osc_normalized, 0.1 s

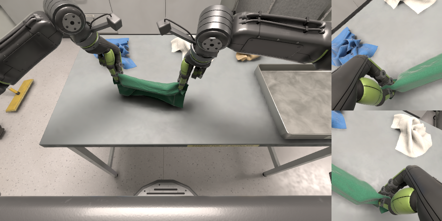R 436 -52 929, -29 24 -93, 92 -18 -34, 0, tips 16 38 126, 24 52 126, 6 49 126, -10 43 56, -22 42 51. L 476 162 927, -36 -11 -92, -92 18 34, 0, tips 15 -38 125, 26 -48 125, 7 -49 125, -10 -43 56, -22 -42 51. Base. Head 0 58. Camera 92 1 1326, 53 0 -85, 0 -100 0

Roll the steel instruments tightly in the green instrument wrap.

[0.039, -0.005, -0.021, -0.002, -0.013, 0.000, 1.00, 0.000, 0.000, 0.000, 0.000, 0.000, 0.000, 0.000, 0.000, 0.000, 0.000, 0.000, 0.000, 0.000, 0.000, 0.000, 0.043, -0.010, -0.018, 0.000, -0.012, 0.000, 1.00, 0.000, 0.000, 0.000, 0.000, 0.000, 0.000, 0.000, 0.000, 0.000, 0.000, 0.000, 0.000, 0.000, 0.000, 0.000, 0.000, 0.000, 0.000, 0.000, 0.000]
